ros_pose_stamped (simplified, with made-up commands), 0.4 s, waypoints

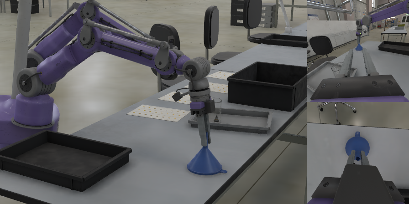R 446 -716 97, 12 -13 -99, -73 -68 0, 17. L 521 -180 231, -14 -99 0, -99 14 0, 29. Camera -121 -2162 692, 25 92 -29, 97 -26 0
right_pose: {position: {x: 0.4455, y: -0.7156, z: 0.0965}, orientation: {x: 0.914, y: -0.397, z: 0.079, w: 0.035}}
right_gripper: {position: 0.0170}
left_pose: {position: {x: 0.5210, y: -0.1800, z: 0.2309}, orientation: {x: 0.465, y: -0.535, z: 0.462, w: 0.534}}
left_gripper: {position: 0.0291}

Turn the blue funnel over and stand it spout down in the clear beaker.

right_pose: {position: {x: 0.4507, y: -0.6855, z: 0.1481}, orientation: {x: 0.913, y: -0.397, z: 0.097, w: -0.021}}
right_gripper: {position: 0.0000}
left_pose: {position: {x: 0.5209, y: -0.1800, z: 0.2310}, orientation: {x: 0.464, y: -0.535, z: 0.462, w: 0.534}}
